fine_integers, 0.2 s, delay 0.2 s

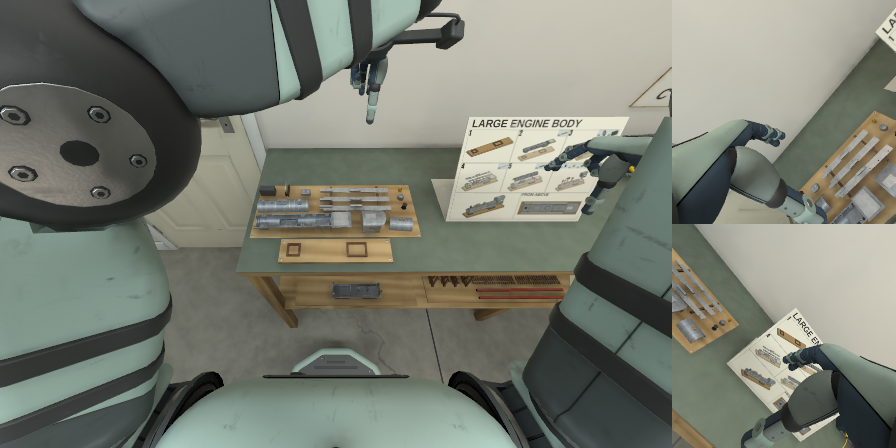R 398 -399 1175, 0 0 -100, 100 0 0, 81, tips 13 -10 103, 20 89 104, 5 90 105, -8 34 61. L 536 -59 1244, 0 0 -100, -100 0 0, 81, tips 13 11 103, 20 -89 104, 5 -89 105, -8 -34 56. Base. Head 0 55. Camera 126 -2 1454, 57 0 -82, 0 -100 0
39766,-39853,117485,-22194,-22189,-3,8060,1261,-1048,10325,1966,8890,10431,531,8961,10529,-846,3414,6068,53618,-5886,124387,-22207,22215,45,8060,1261,1061,10321,1968,-8893,10430,544,-8946,10526,-843,-3367,5576,0,0,0,-6,9614

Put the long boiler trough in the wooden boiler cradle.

39753,-39905,117474,-22189,-22186,11,8060,1251,-1032,10330,1976,8898,10427,546,8962,10529,-846,3414,5568,53555,-3976,122428,-22215,22221,55,7677,1261,461,10421,1968,-7993,10530,544,-8346,10526,-844,-3367,5565,1,1,2,-11,9611
